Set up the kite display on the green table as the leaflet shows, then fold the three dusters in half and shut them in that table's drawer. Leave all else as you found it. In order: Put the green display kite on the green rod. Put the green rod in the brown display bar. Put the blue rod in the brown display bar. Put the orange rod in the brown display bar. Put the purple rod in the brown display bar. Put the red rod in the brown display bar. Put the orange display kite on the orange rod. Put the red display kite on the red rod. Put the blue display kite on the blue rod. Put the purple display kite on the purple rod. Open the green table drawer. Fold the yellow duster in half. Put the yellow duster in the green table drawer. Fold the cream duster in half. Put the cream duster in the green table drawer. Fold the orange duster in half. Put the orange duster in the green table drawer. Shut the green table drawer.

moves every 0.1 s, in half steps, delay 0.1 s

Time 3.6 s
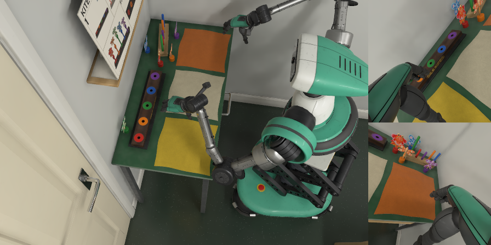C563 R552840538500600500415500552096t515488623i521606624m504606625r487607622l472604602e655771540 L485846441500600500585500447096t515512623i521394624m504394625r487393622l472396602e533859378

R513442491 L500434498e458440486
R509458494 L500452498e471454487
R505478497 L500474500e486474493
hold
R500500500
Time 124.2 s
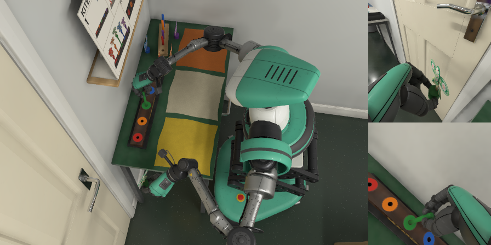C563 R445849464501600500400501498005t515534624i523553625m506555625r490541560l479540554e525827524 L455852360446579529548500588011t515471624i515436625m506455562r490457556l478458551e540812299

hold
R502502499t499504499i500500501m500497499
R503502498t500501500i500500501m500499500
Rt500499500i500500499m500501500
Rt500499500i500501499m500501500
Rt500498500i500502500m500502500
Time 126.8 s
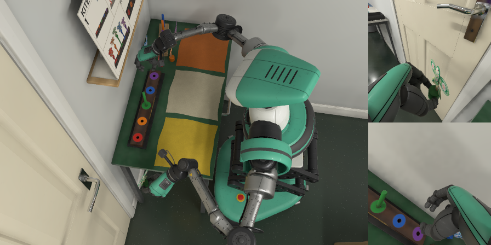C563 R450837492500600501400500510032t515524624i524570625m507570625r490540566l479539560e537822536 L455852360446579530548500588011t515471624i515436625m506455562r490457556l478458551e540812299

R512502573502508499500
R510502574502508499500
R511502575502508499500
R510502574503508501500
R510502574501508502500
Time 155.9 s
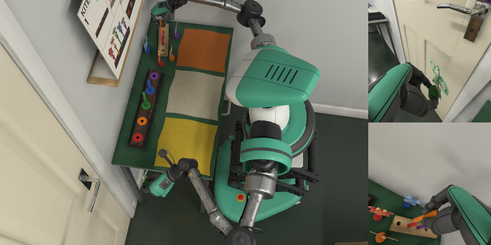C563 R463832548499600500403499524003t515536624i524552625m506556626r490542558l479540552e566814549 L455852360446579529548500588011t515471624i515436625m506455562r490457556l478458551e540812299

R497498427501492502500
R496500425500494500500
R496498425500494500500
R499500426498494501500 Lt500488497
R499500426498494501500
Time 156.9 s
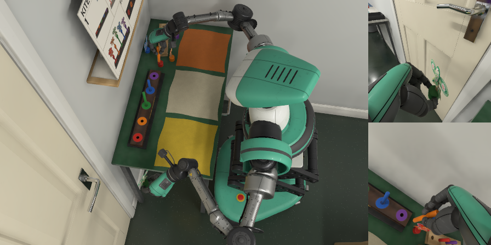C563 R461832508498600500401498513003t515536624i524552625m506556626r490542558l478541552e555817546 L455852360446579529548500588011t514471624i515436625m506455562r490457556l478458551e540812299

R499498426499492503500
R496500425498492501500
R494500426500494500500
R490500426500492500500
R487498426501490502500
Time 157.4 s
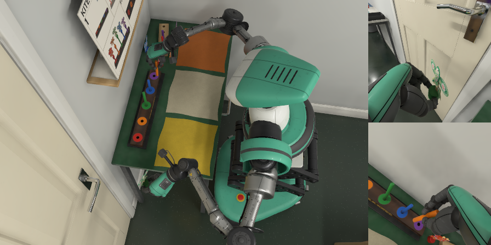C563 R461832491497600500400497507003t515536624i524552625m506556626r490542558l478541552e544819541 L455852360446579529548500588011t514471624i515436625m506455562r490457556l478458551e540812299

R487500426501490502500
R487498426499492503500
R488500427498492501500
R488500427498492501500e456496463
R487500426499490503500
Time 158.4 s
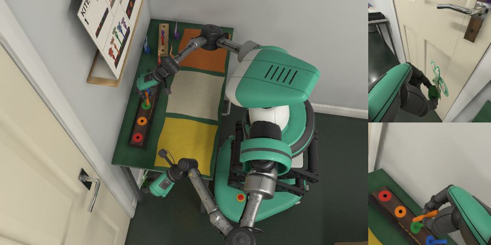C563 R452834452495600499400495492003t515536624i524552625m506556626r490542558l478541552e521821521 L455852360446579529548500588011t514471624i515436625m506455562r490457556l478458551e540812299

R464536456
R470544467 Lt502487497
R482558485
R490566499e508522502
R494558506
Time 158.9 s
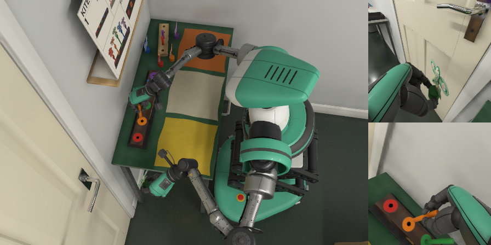C563 R443846442495600499400495492003t515536624i524552625m506556626r490542558l478541552e516824512 L455852360446579529548500588011t515471624i515436625m506455562r490457556l478458551e540812299

R496540505
R498524501
hold
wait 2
R500500500502500499500
R500502500502500496500
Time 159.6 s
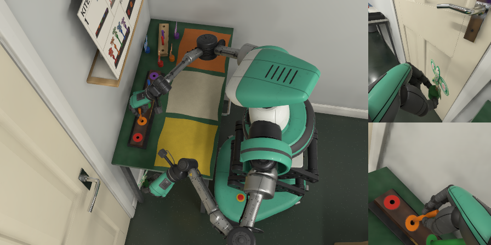C563 R442854443495600499400494492003t515536624i524552625m506556626r490542558l478541552e517828513 L455852360446579529548500588011t515471624i515436625m506455562r490457556l478458551e540812299

R500504500504500495500
R499504498506500494500
R501504497505500492500
hold
R500500500
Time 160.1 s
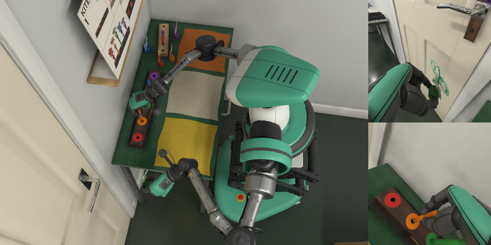C563 R442855443499600503400500492003t515536624i524552625m506556626r490542558l478541552e516827511 L455852360446579529548500588011t515471624i515436625m506455562r490457556l478458551e540812299

hold
R500500500
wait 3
R500500500
R500504500
R502506499
R502508499
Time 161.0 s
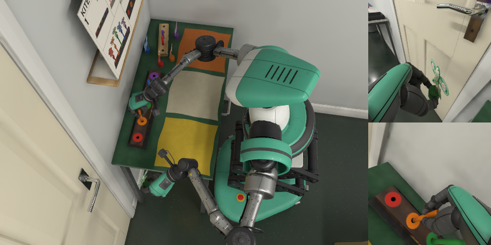C563 R442855443500600503400500492003t515536624i524552625m506556626r490542558l478541552e516827510 L455852360446579529548500588011t515471624i515436625m506455562r490457556l478458551e540812299

R500506500
R500506500
R500506500t501507498i499499500
R501508502
R501508502
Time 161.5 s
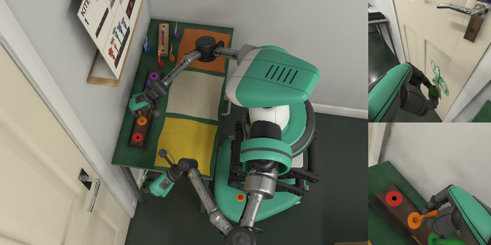C563 R442858443500600503400500492003t515536624i524553625m506556626r490542558l478541552e516828510 L455852360446579529548500588011t515471624i515436625m506455562r490457556l478458551e540812299

R500508500
R500506500t500507498i500497499
R500506500
R500506500
R500506500
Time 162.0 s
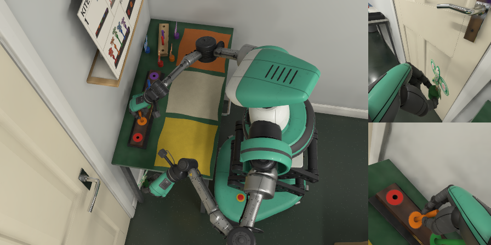C563 R442860443500600503400500492003t516536624i524553626m506556626r490542558l478541552e517829510 L455852360446579529548500588011t515471624i515436625m506455562r490457556l478458551e540812299

R502506499
R502508499
R500508500
R501508502
R502498499
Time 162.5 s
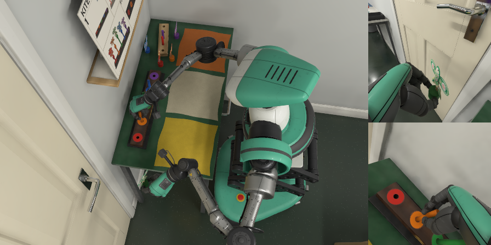C563 R442861443500600503400500492003t516536624i524552625m506556625r490542558l478541552e517830510 L455852360446579529548500588011t515471624i515436625m506455562r490457556l478458551e540812299

hold
R500498500
hold
hold
hold
Rt499503499i499499500m500498499
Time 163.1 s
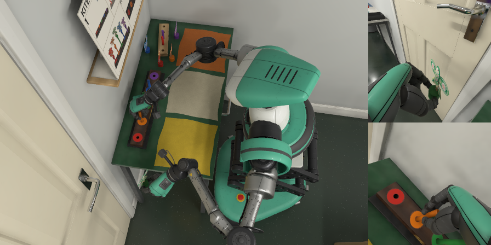C563 R442861443500600503400500492003t516536624i524552625m506556625r490542558l478541552e517830510 L455852360446579529548500588011t515471624i515436625m506455562r490457556l478458551e540812299

Rt500501500i500499500m500499500
Rt500499500i500501500m500501500
Rt500498500i500502500m500502500
Rt500498500i500503500m500502500
Rt500497500i500503500m500503500
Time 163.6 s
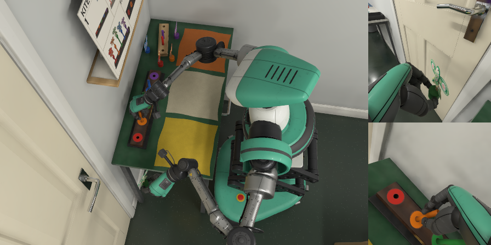C563 R442861443500600503400500492006t516534625i524553626m506557626r490542558l478541552e517830510 L455852360446579529548500588011t515471624i515436625m506455562r490457556l478458551e540812299

Rt500492500i500512500m500508500r500500502l500499502
Rt500491500i500513500m500510500r500500504l500499504
Rt500494500r500499503
Rl500500503
Ri499502500r500500502
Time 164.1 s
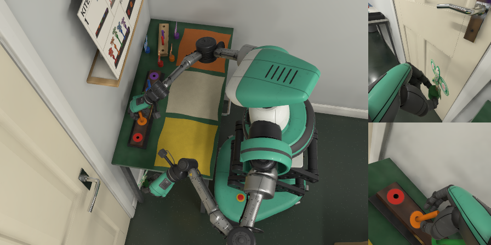C563 R442861443500600503400500492027t516525625i524567626m506567626r490542561l478540556e517830510 L455852360446579529548500588011t515471624i515436625m506455562r490457556l478458551e540812299

Rr500500502l500500502
hold
Rr500500502
hold
Rr500500502l501499501
Rr500499502
Rt499500500
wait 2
R500484500
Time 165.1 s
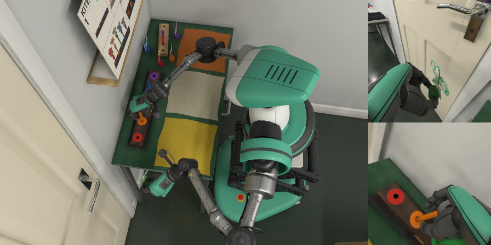C563 R442861443500600503400500492029t515525625i523569626m506569626r490540566l479539559e517830510 L455852360446579529548500588011t515471624i515436625m506455562r490457556l478458551e540812299

R500468500
R500448500
R501436502
R504434514
R505438527502500499500
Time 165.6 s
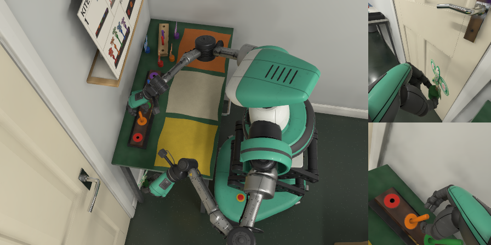C563 R442850443500600503400500492029t515525625i523569626m506569626r490540566l479539559e515826510 L455852360446579529548500588011t515471624i515436625m506455562r490457556l478458551e540812299

R509446541
R510452550
R511472559500502500500e522486540
R511488564500504500500
R510500569499506498500
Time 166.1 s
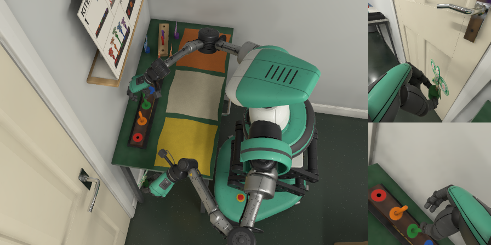C563 R444839456500600503400500493029t515525625i523569626m506569626r490540566l479539559e518821516 L455852360446579530548500588011t515471624i515436625m506455562r490457556l478458551e540812299

R511506571499506498500
R511508571500506500500
R512506570500506500500
R512506570500506500500
R512506570500506500500
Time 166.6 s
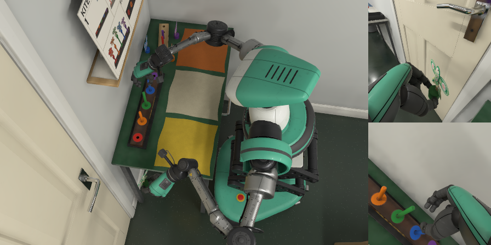C563 R447840474500600503400500498029t515525625i523569626m506569626r490540566l479539559e527823528 L455852360446579530548500588011t515471624i515436625m506455562r490457556l478458551e540812299

R512506570500506500500e542496538
R512506570499506498500e543494535
R511506571497506499500e543494532
R511506571498506501500
R512508570500508500500
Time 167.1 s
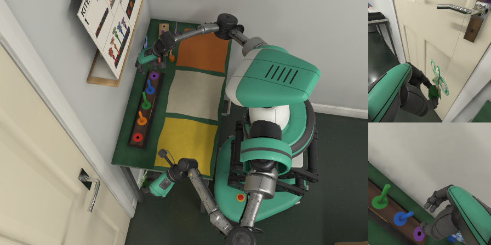C563 R450842493500600502400500504029t515525625i523569626m506569626r490540566l479539559e539822537 L455852360446579529548500588011t515471624i515436625m506455562r490457556l478458551e540812299

R512506570500506500500 Li502512497
R512506570500506500500
R511506571500506500500
R512506570500506500500
R512506570500506500500
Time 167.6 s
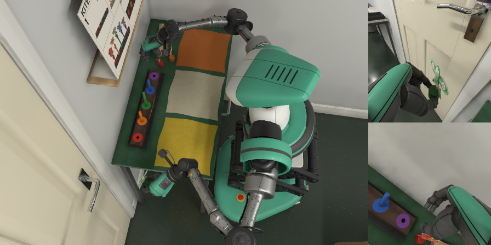C563 R453844512500600501400500510029t515525625i523569626m506569626r490540566l479539559e550821544 L455852360446579530548500588011t515471624i516435625m506455562r490457556l478458551e540812299

R512506570500506500500
R511506571500508500500
R511506571500508500500
R511506568498506501500
R512506570500506500500
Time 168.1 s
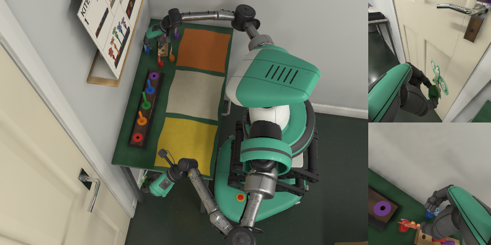C563 R456846530500600501401500516029t515525625i523569626m506569626r490540566l479539559e559819547 L455852360446579529548500588011t515471624i516435625m506455562r490457556l478458551e540812299

R512506570500506500500
R512506570500506500500
R512506570500506500500
R512506570500506500500
R511508568498506501500
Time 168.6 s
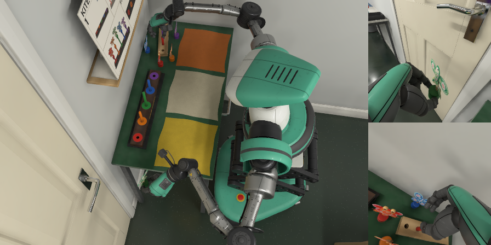C563 R460848549500600501402500521029t515525625i523569626m506569626r490540566l479539559e565817549 L455852360446579529548500588011t515471624i516435625m506455562r490457556l478458551e540812299

R510518566
R512528561500502500500
R510528548
R508520535
R504510518
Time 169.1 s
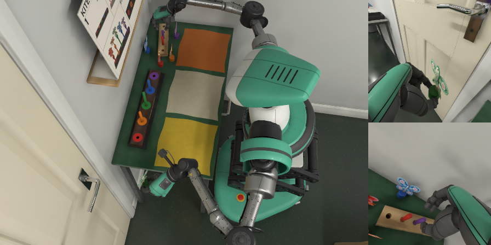C563 R462853564500600500403500523029t515525625i523569626m506569626r490540566l479539559e569817550 L455852360446579529548500588011t515471624i516435625m506455562r490457556l478458551e540812299

hold
hold
R500506500
R500512500
R500520500
R500524500e506494501
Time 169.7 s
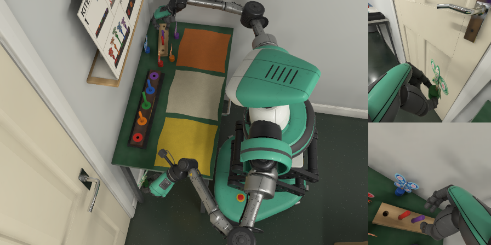C563 R462855566500600500403500524029t515525625i523569626m506569626r490540566l479539559e569817550 L455852360446579529548500588011t515471624i516435625m506455562r490457556l478458551e540812299

R500528500e503498501
R501526502e503502501
R502528499
R500526500
R500522500
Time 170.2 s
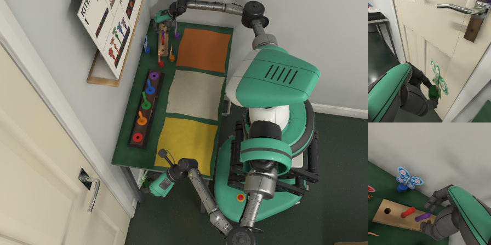C563 R463862566500600500403500524029t515525625i523569626m506569626r490540566l479539559e570817550 L455852360446579529548500588011t515471624i516435625m506455562r490457556l478458551e540812299

R500516500
hold
hold
hold
Rt500506500i500494500m500494500
hold
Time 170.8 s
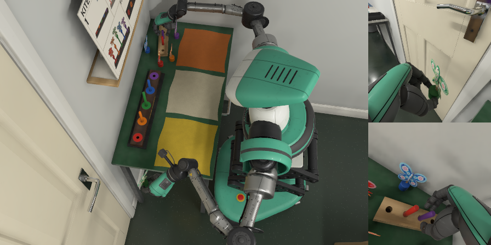C563 R462866566500600500403500524029t515525625i523569626m506569626r490540566l479539559e570818550 L455852360446579529548500588011t515471624i516435625m506455562r490457556l478458551e540812299

Rt500506500i500494500m500494500
Rt500505500i500494500m500494500
Rt500505500i500494500m500494500
Rt500505500i500494500m500494500
Rt500505500i500493500m500494500
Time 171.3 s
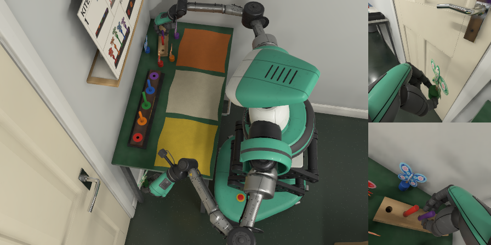C563 R462866566500600500403500524011t515533625i523559626m506559626r490540566l479539559e570818550 L455852360446579529548500588011t515471624i516435625m506455562r490457556l478458551e540812299

Rt500506499i500493499m500494499
Rt500503499i500498499m500498499
Rt501508497i499498498m500497497r500500498l500500499
Rt501509497r500500497l500500497
Rt501509497i499496499m500495498l501500497
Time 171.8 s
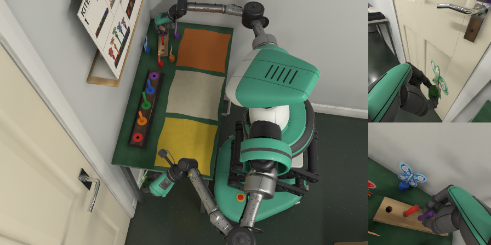C563 R462866566500600500403500524005t515536625i524555626m506555626r490540566l479539559e570818550 L455852360446579529548500588011t515471624i516435625m506455562r490457556l478458551e540812299

Ri499495499r500500497
Rr500500497l501501498
hold
Rm499495498r500500497l500500498
Rl500500498
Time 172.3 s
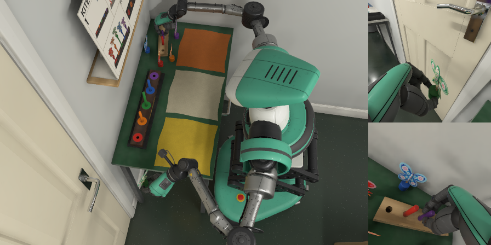C563 R462866566500600500403500524004t515536624i524555626m507555626r491540561l479540555e570818550 L455852360446579529548500588011t515471624i516435625m506455562r490457556l478458551e540812299

hold
Rr499501499
R500498500l500501499
R500494500
R500488500r500501499
R502482499
